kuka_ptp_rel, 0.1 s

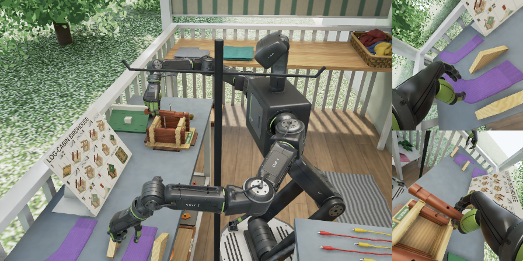R joints 94 59 -84 82 118 -78 -49, 507 -288 192, -3 -2 -100, 31 95 -3, 18, tips 16 32 123, 23 65 125, 7 64 124, -10 43 56, -22 42 51. L joints 79 54 -67 61 82 -63 -14, 630 422 135, 1 6 -100, -95 30 1, 36, tips 15 -22 125, 23 -72 125, 6 -73 126, -10 -40 66, -22 -39 59. Torso joints 383. Base. Camera 492 1121 942, -11 -84 -53, -99 14 -3

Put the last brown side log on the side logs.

R: PTP_REL {A1 -0.32, A2 0.08, A3 -0.02, A4 0.17, A5 -0.09, A6 0.31, A7 -0.08}
R: GRIP(3.1)
R: SET_thumb({thumb_x 0.4, thumb_y 0.9, thumb_z -1.0})
